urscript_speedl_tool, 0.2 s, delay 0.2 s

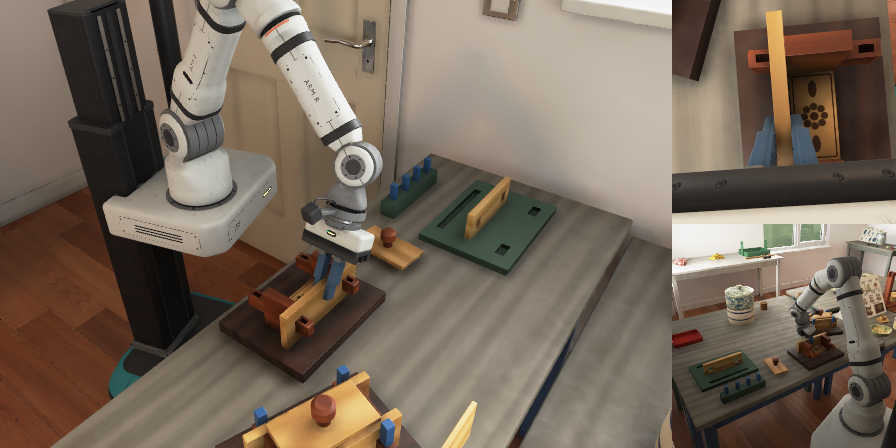R -19 648 711, -25 91 -33, -80 0 60, 14. Base. Camera 723, 0 58 81, 100 0 0

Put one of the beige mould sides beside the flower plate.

speedl(in_tool([0.000, 0.000, 0.000, 0.00, 0.00, 0.00]), a=5)
rq_move(189)
set_base([0.000, 0.000, 0.00])
